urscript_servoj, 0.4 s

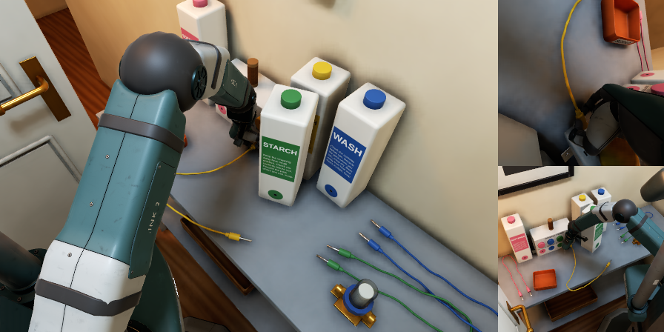R joints -57 54 86 21 -81, 419 491 31, 59 -19 -79, -49 69 -53, 3, tips 19 34 106, 18 59 108, 6 46 63. Torso joints 705. Base. Camera 234 -94 760, 16 58 -80, 96 -27 -1
servoj([-0.9894, 0.9417, 1.5047, 0.3704, -1.4190])
rq_move(246)
set_thumb([0.019, 0.034, 0.106])
set_index([0.018, 0.059, 0.108])
set_middle([0.006, 0.046, 0.063])
set_torso([0.705])
set_base([0.000, 0.000, 0.0000])

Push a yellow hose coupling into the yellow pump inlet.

servoj([-0.9879, 0.9408, 1.5030, 0.3723, -1.4179])
rq_move(216)
set_thumb([0.018, 0.026, 0.106])
set_index([0.018, 0.067, 0.108])
set_middle([0.006, 0.045, 0.068])
set_base([0.000, 0.000, 0.0006])
